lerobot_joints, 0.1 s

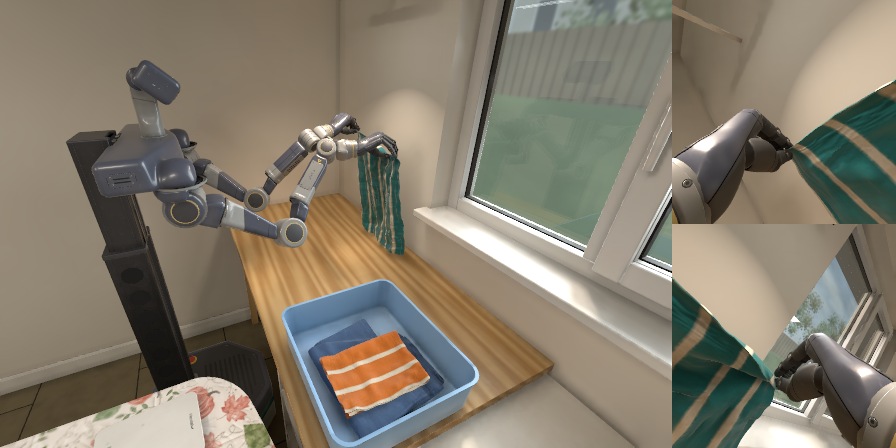R joints 2 66 -27 71 -30 -56 44, 763 -154 1255, 80 -23 -56, 53 -15 83, 0, tips 12 38 124, 20 50 126, 5 52 126, -13 47 121, -28 49 109. L joints -26 66 16 67 -63 -35 25, 766 127 1291, 84 33 -42, -43 -3 -90, 0, tips 15 -43 124, 22 -53 126, 5 -46 124, -12 -47 122, -27 -49 109. Torso joints 593. Base. Camera 133 -1053 1542, 37 81 -46, 91 -42 0
{"right_j1.pos": 2.0, "right_j2.pos": 66.0, "right_j3.pos": -27.1, "right_j4.pos": 71.1, "right_j5.pos": -30.4, "right_j6.pos": -56.5, "right_j7.pos": 43.5, "right_grip.pos": 0, "right_thumb_x.pos": 12.3, "right_thumb_y.pos": 38.0, "right_thumb_z.pos": 123.9, "right_index_x.pos": 20.3, "right_index_y.pos": 50.4, "right_index_z.pos": 125.6, "right_middle_x.pos": 4.6, "right_middle_y.pos": 51.8, "right_middle_z.pos": 125.7, "right_ring_x.pos": -12.7, "right_ring_y.pos": 46.9, "right_ring_z.pos": 121.4, "right_little_x.pos": -27.5, "right_little_y.pos": 48.9, "right_little_z.pos": 109.4, "left_j1.pos": -26.4, "left_j2.pos": 65.8, "left_j3.pos": 16.4, "left_j4.pos": 67.0, "left_j5.pos": -62.9, "left_j6.pos": -34.8, "left_j7.pos": 25.5, "left_grip.pos": 0, "left_thumb_x.pos": 14.7, "left_thumb_y.pos": -43.3, "left_thumb_z.pos": 124.2, "left_index_x.pos": 21.6, "left_index_y.pos": -52.5, "left_index_z.pos": 126.3, "left_middle_x.pos": 5.4, "left_middle_y.pos": -46.1, "left_middle_z.pos": 123.8, "left_ring_x.pos": -12.4, "left_ring_y.pos": -46.6, "left_ring_z.pos": 121.7, "left_little_x.pos": -27.3, "left_little_y.pos": -48.8, "left_little_z.pos": 109.3, "t1.pos": 592.5, "forward.pos": 0.0, "left.pos": 0.0, "turn_left.pos": 0.0}

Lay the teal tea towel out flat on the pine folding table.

{"right_j1.pos": 3.3, "right_j2.pos": 58.4, "right_j3.pos": -27.5, "right_j4.pos": 83.2, "right_j5.pos": -29.7, "right_j6.pos": -62.7, "right_j7.pos": 39.9, "right_grip.pos": 0, "right_thumb_x.pos": 19.0, "right_thumb_y.pos": 66.8, "right_thumb_z.pos": 111.0, "right_index_x.pos": 19.3, "right_index_y.pos": 31.5, "right_index_z.pos": 116.7, "right_middle_x.pos": 5.1, "right_middle_y.pos": 43.1, "right_middle_z.pos": 121.1, "right_ring_x.pos": -12.7, "right_ring_y.pos": 47.4, "right_ring_z.pos": 121.4, "right_little_x.pos": -28.0, "right_little_y.pos": 49.4, "right_little_z.pos": 109.3, "left_j1.pos": -29.8, "left_j2.pos": 57.7, "left_j3.pos": 16.8, "left_j4.pos": 79.6, "left_j5.pos": -57.4, "left_j6.pos": -39.9, "left_j7.pos": 18.5, "left_grip.pos": 0, "left_thumb_x.pos": 18.9, "left_thumb_y.pos": -72.3, "left_thumb_z.pos": 109.7, "left_index_x.pos": 19.4, "left_index_y.pos": -32.1, "left_index_z.pos": 117.2, "left_middle_x.pos": 4.8, "left_middle_y.pos": -39.7, "left_middle_z.pos": 120.9, "left_ring_x.pos": -12.4, "left_ring_y.pos": -46.5, "left_ring_z.pos": 121.7, "left_little_x.pos": -27.0, "left_little_y.pos": -49.4, "left_little_z.pos": 109.3, "t1.pos": 592.6, "forward.pos": 0.0, "left.pos": -0.1, "turn_left.pos": 0.0}
